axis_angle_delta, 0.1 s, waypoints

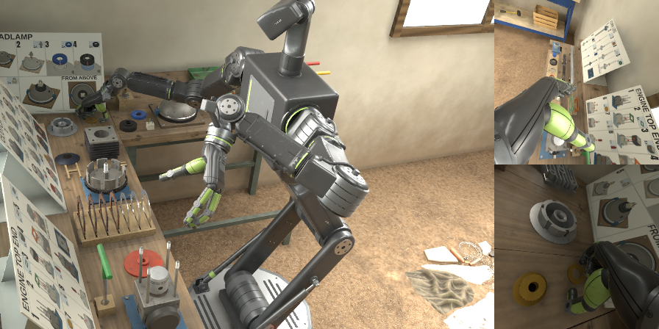R 452 -636 -2, -2 0 -100, 86 -51 -1, 31, tips 15 15 108, 16 79 108, 6 43 74, -10 40 66, -21 39 60. L 475 388 431, 79 -3 -61, 19 -94 29, 96, tips 15 12 123, 21 -106 124, 4 -106 125, -13 -107 122, -28 -104 102. Base. Camera 808 1262 1186, -40 -72 -57, -91 40 14

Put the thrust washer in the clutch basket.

right position: 0.0 0.0 -0.3; rotation: -0.39 -0.69 0.61 0.1; gripper: 3.1; thumb: 0.0 0.0 0.0; index: 0.0 0.0 0.0; middle: 0.0 0.0 0.1; little: 0.0 0.0 0.0
left position: -0.1 0.1 0.0; rotation: -0.83 -0.53 0.17 0.1
base: 0.0 0.0 0.0
